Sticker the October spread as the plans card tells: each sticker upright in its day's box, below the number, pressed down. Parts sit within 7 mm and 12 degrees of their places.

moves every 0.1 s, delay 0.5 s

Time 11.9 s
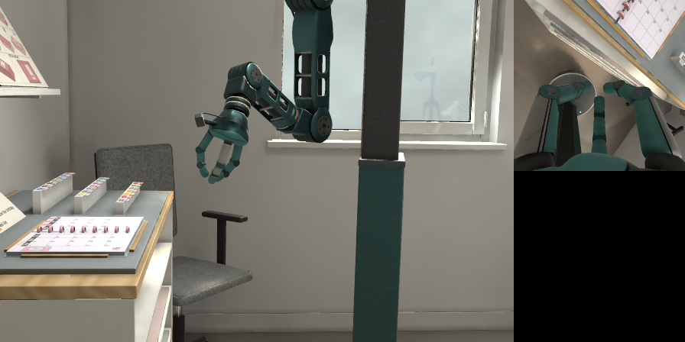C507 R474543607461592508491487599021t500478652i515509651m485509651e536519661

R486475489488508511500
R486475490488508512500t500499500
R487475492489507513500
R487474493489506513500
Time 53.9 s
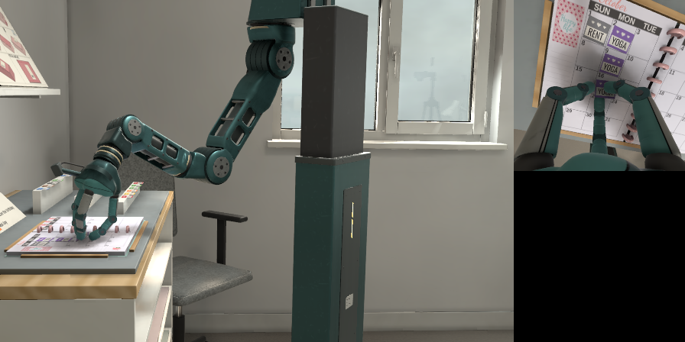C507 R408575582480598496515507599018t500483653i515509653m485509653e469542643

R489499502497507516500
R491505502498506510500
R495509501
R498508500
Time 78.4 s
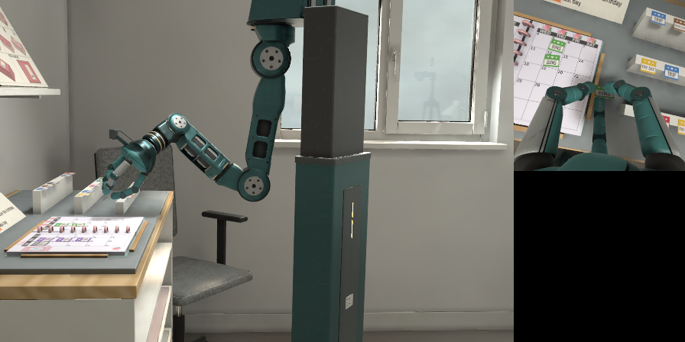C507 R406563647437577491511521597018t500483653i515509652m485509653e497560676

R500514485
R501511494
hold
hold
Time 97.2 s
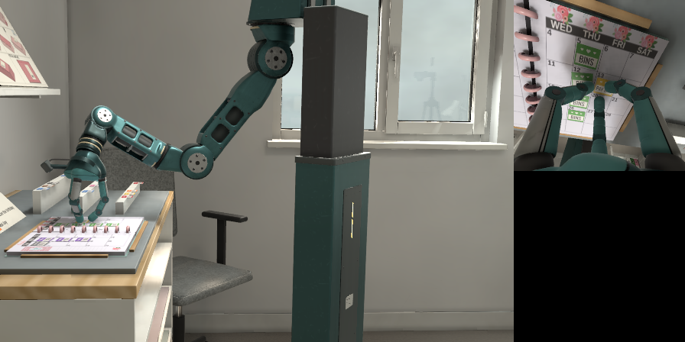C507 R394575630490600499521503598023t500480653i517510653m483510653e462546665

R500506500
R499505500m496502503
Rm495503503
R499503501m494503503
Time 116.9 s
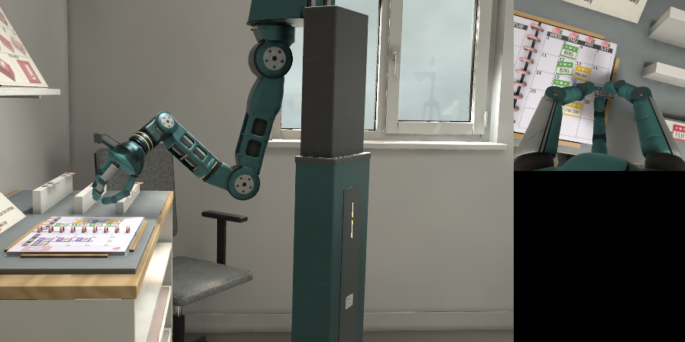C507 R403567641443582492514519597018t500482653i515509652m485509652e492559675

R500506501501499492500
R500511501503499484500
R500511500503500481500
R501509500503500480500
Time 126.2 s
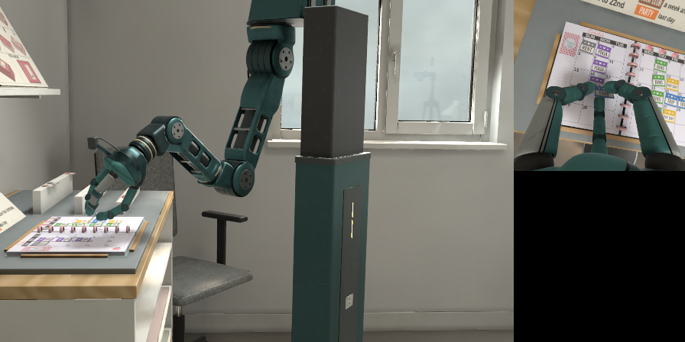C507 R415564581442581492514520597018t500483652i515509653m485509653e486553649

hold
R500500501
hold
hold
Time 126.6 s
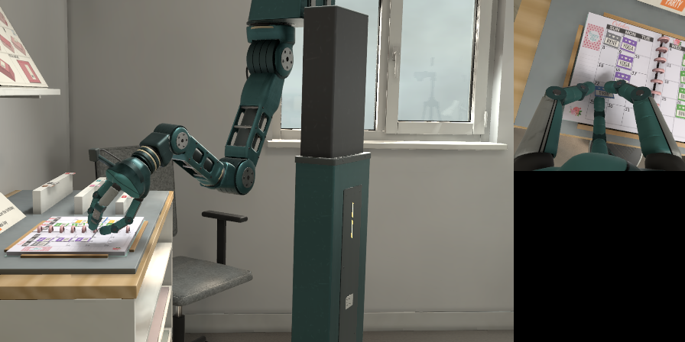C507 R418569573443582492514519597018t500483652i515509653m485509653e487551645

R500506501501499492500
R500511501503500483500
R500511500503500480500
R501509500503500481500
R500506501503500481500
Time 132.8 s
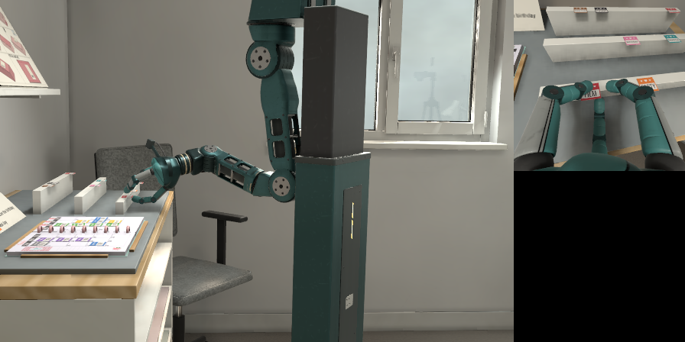C507 R413569694415552511534537586025t500479652i518510653m482511653e523560670

R500484500
R500489500
hold
hold
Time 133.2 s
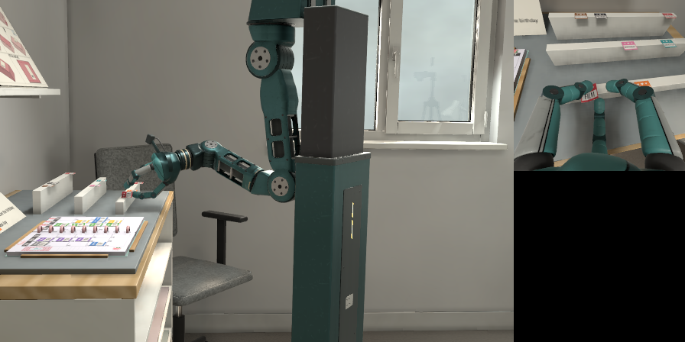C507 R413565694415552511534537586025t500479652i518510653m481511653e522560671

hold
hold
R495495492499500499500t500503500i497498500m503498500
R489490483497501498500t500502499i497498498m504498498
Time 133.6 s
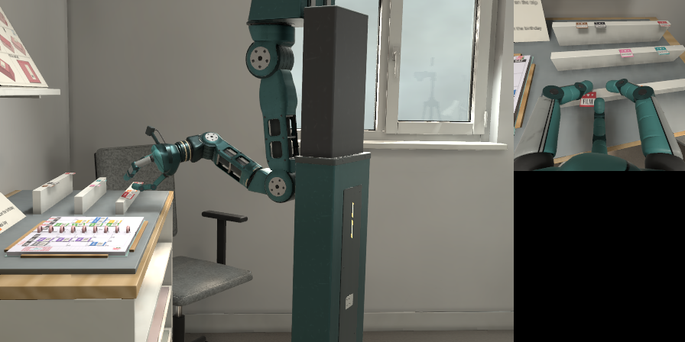C507 R413560694415552511534537586025t500479652i518510653m482511653e521560672

R483493473493503494500t500502499
R479501465490505491500i499499500m501499500
R476504459488506490500t500501500i498499500m502499500
R474506456488506490500
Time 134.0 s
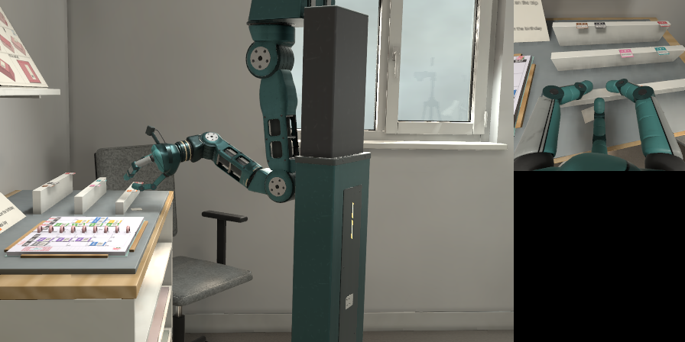C507 R412560693416553511535537586024t500480652i518510653m482510653e521560673

R473506454488506490500
R474506454488506489500t500500501i501501501m499501501
R474506454487506489500t500501500i499500500m501499500
R475507456488506490500
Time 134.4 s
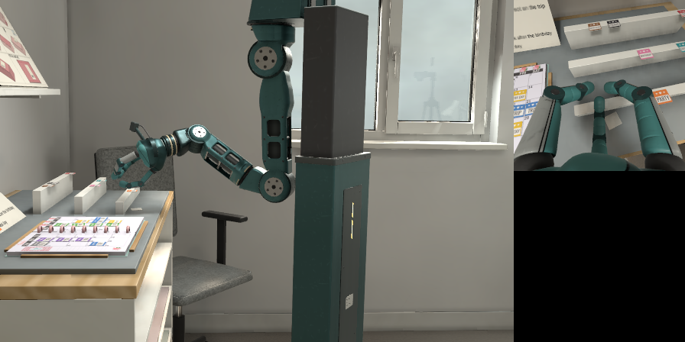C507 R403559679423563509545544578018t500482651i515509652m485509652e513561678

R479507465489505491500t500500501i501501501m499501501
R485508475491504492500t500500501m498501501
R490512483494502496500
R494515488498501499500
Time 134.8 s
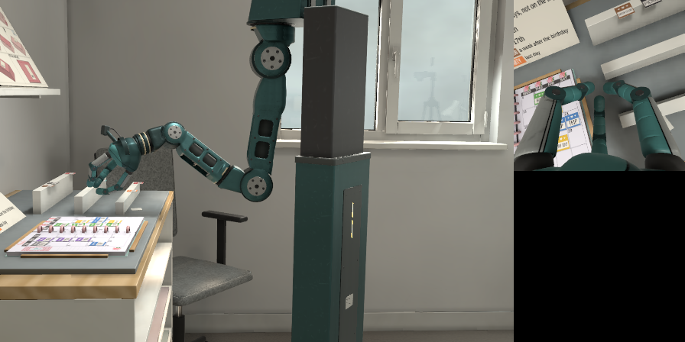C507 R392562659434575503559548565017t500483652i514508652m486508652e496560677

R497510493
hold
hold
R500500501
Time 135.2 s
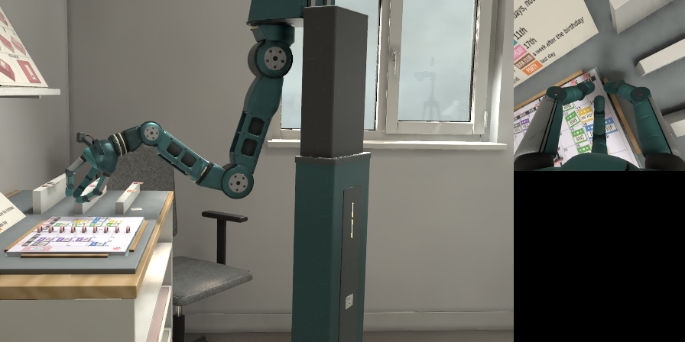C507 R384566647443582497567549555018t500483653i515509653m485508653e486558673

hold
hold
R500498500
R500493500e500494500
R500486500e501486500
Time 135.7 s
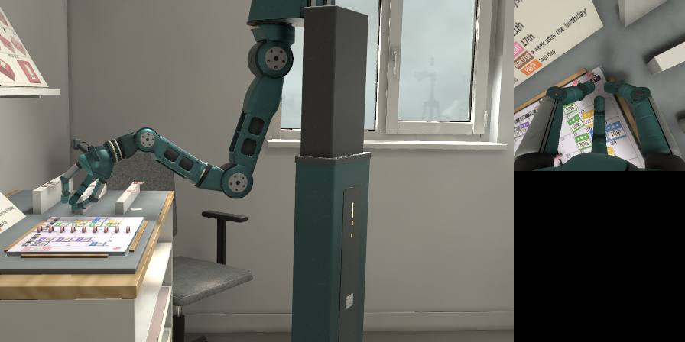C507 R383569645443582497568549555018t500483653i515509653m485509653e486558672

R500480500e500480500
R501475500e499478500
R500473500e498478500
R500477500e499479500
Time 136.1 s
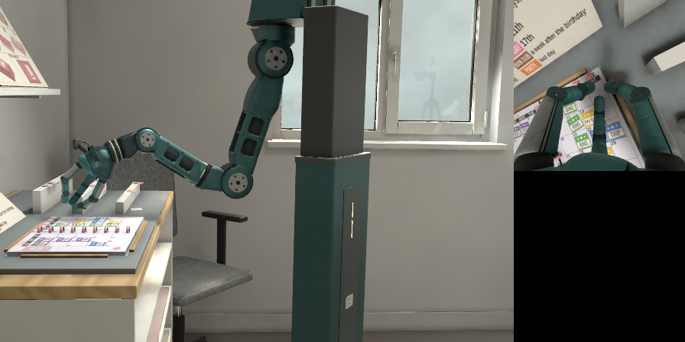C507 R383569645443582497568549555018t500483653i515509653m485509653e486557672

R500480500e500480500
R500481501e501480500
R500481500e501480500
R500480500e500480500
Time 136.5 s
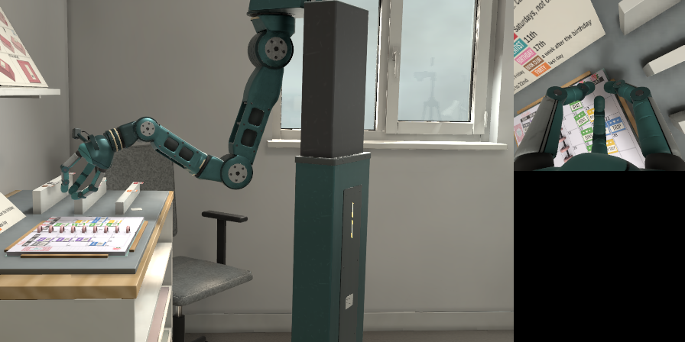C507 R384559645443582497568550555018t500483653i515509653m485509653e486548672

R500480500e500480500
R500480500e500480500
R500480500e501480500
R500482500e501480501
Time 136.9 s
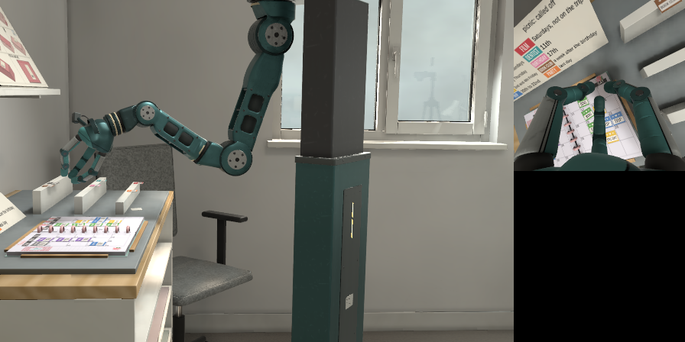C507 R383550645443582497568549555018t500483653i515509653m485509653e486539672

R500487500e503481501
hold
hold
hold
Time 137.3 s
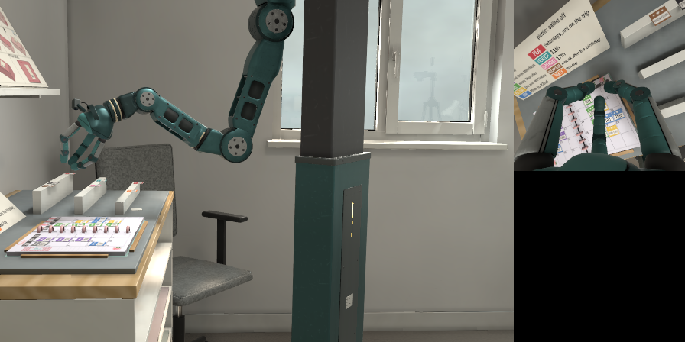C507 R383541645443582497568549555018t500483653i515509653m485509653e486530672

hold
hold
R503500502500499500500t500498500i501501500m499501500
R506502504501497501500t500493500i506504500m494504500
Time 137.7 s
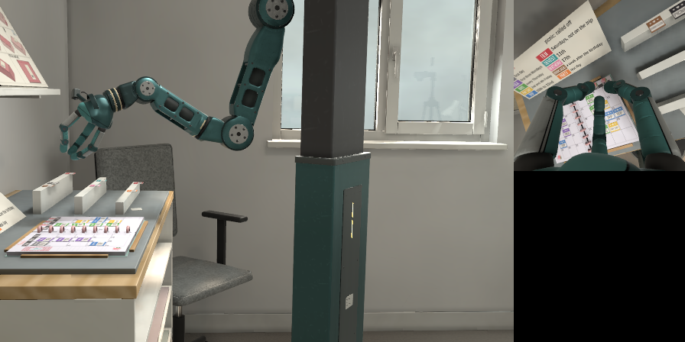C507 R384537645443582497568549555018t500483653i515509653m485509653e486526672

R509504506502496501500t500487500i511506500m489506500
R511506508503495502500t500484500i514508500m486508500
R514508510504494502500t500483500i516509500m484509500
R517510512505493502500t500483500i516509500m484509500
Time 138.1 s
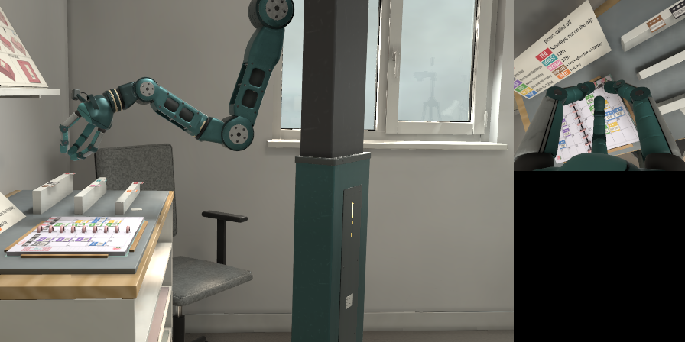C507 R384537645443582496567549555018t500483653i515509653m485509653e487526673

R519510513505492503500t500483500i516509500m484509500
R520510513505492503500t500483500i516509500m484509500
R520510513505492503500t500483500i516509500m484509500
R519511513505491502500t500483499i516509499m484509499
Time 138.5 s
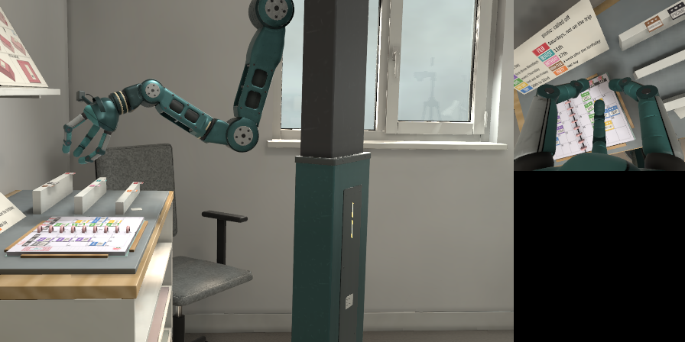C507 R388539648441581496563549561046t500468653i527515653m473515653e493527675

R519511514505491502500t500484499i516509499m484509499
R519511514505492503500t500482500i516509500m484509500
R519511513505492503500t500486501i515508500m485508500
R519510513505492502500
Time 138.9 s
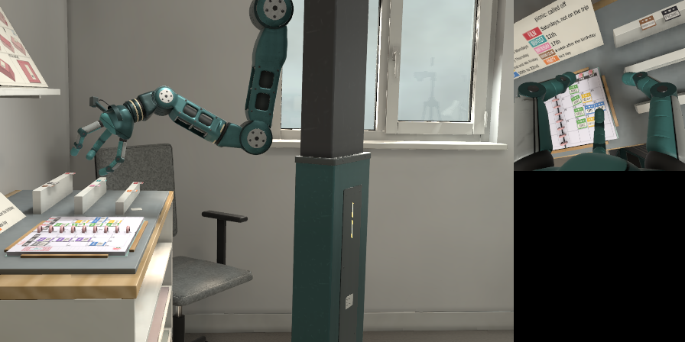C507 R396543653439579495553546571091t500446653i546527653m454527653e503529678

R519510513505492502500t500495500
R519511513505492503500t500496499
R519511513505492503500t500498499
R519511513505491502500
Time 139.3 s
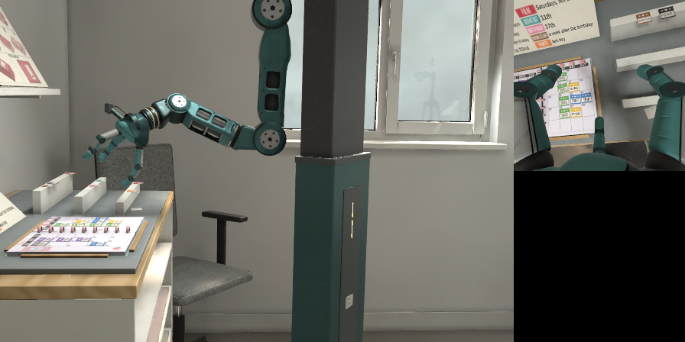C507 R404548659436577493542542580138t500423653i567539653m433539653e513529679

R519511513505491502500t500501500
R519511514505492502500
R518511514505492503500
R519511513505492503500
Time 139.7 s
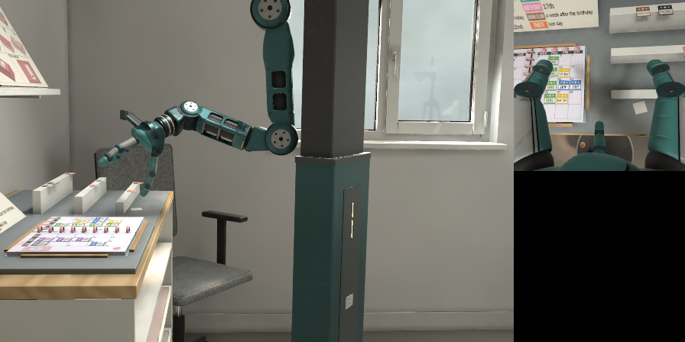C507 R413552664434574490529538588148t500415653i573542652m427542653e521528677

R519510513505492502500
R519511513505492502500
R518511513505492502500
R518510513505492502500
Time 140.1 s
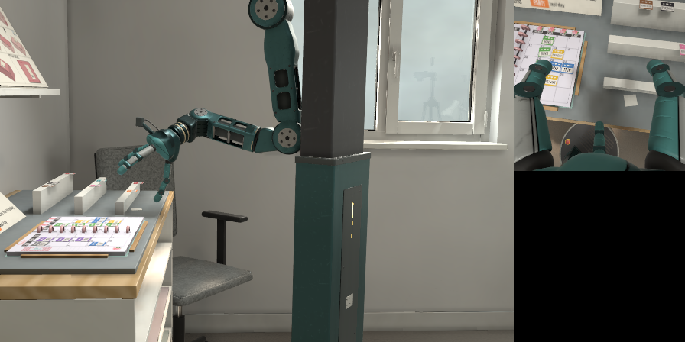C507 R421557670433573487517532593148t500416652i573542653m427542653e526527673

R518510513506492502500
R517510512506492502500
R513509510505492502500
R509509508504492502500
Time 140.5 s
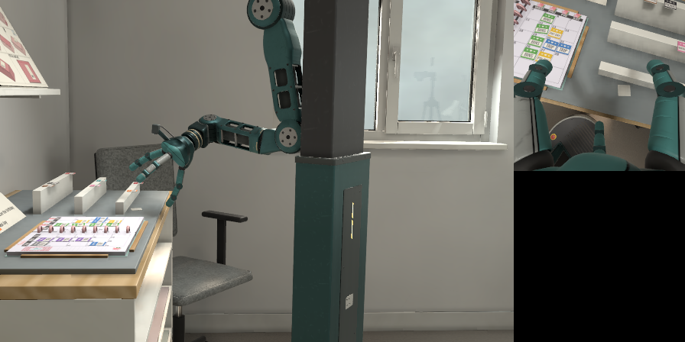C507 R429562675431571484503525597148t500416652i573542653m427542653e527527668

R507508507504494502500
R505508506504495502500
R504509506503495501500
R503511506503495501500
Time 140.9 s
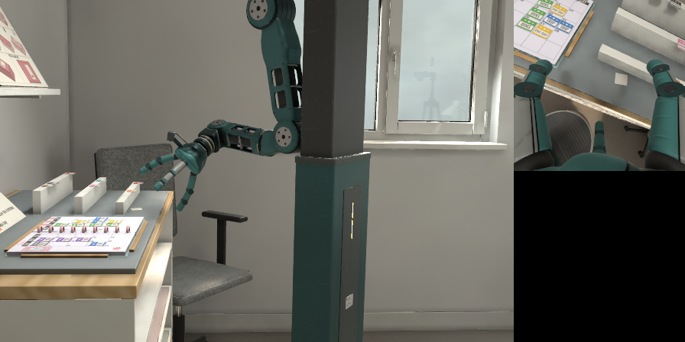C507 R437566680431570481491517598148t500416652i573542653m427542653e524527665

R502512506503495501500
R501512506503495501500
R500513505504495502500
R499513504504494502500
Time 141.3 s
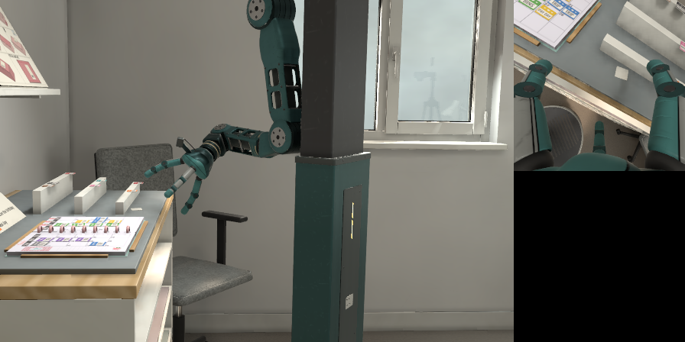C507 R440569683430568478481511597148t500416652i573542653m427542653e522527665

R497513504504494502500
R496512504503494502500
R496512503503494501500
R496512504504494501500
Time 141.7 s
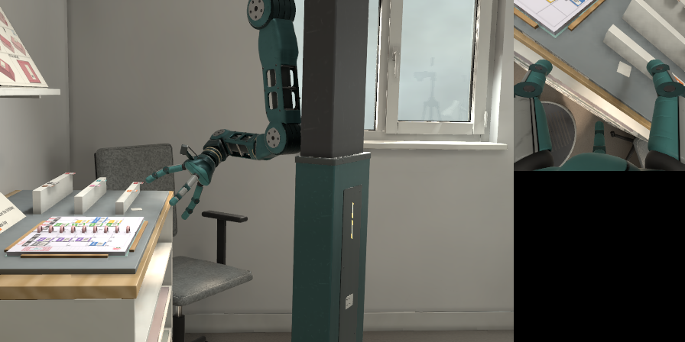C507 R441574685431568476473506596148t500416652i573542653m427542653e519528667

R496512503504494502500
R497511503504494502500
R498509502503496501500
R498506502502497501500
